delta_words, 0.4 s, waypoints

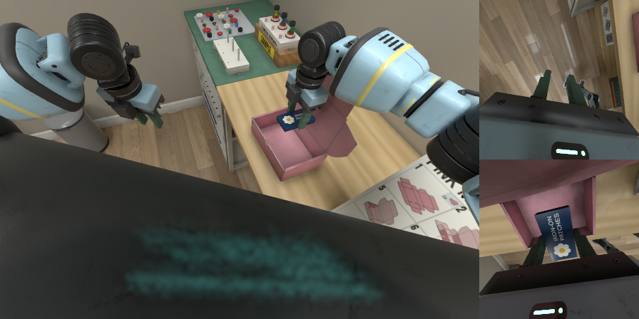R 165 434 415, -1 100 -1, 37 -1 -93, 53. L -223 379 350, -1 98 18, 97 5 -25, 32. Base. Head 16 58. Camera 610, 0 85 53, 100 0 0

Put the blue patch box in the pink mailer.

R right 2 down 111 away 22 tipaway 1 close 3 L right 0 tipaway 0 B500500500
